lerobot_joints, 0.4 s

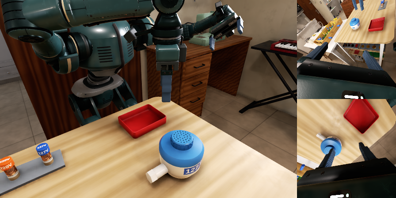R joints 120 23 -105 74 -63 95 3, 515 -115 186, -1 1 -100, -72 70 1, 75. L joints 27 81 -4 106 -47 61 -85, 456 303 234, 48 -80 -36, -76 -17 -63, 110. Torso joints 245. Base. Camera 793 -423 401, -64 57 -51, 68 73 -3
{"right_j1.pos": 119.5, "right_j2.pos": 22.6, "right_j3.pos": -105.0, "right_j4.pos": 74.2, "right_j5.pos": -62.6, "right_j6.pos": 94.6, "right_j7.pos": 3.2, "right_grip.pos": 68, "left_j1.pos": 27.0, "left_j2.pos": 80.9, "left_j3.pos": -3.8, "left_j4.pos": 106.0, "left_j5.pos": -47.4, "left_j6.pos": 60.7, "left_j7.pos": -85.2, "left_grip.pos": 100, "t1.pos": 244.7, "forward.pos": 0.0, "left.pos": 0.0, "turn_left.pos": 0.0}

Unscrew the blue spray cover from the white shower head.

{"right_j1.pos": 119.5, "right_j2.pos": 20.6, "right_j3.pos": -108.0, "right_j4.pos": 68.1, "right_j5.pos": -61.5, "right_j6.pos": 94.1, "right_j7.pos": 21.9, "right_grip.pos": 68, "left_j1.pos": 38.6, "left_j2.pos": 69.6, "left_j3.pos": -16.4, "left_j4.pos": 104.5, "left_j5.pos": -52.8, "left_j6.pos": 55.4, "left_j7.pos": -73.3, "left_grip.pos": 100, "t1.pos": 244.0, "forward.pos": -0.1, "left.pos": 0.0, "turn_left.pos": 0.0}
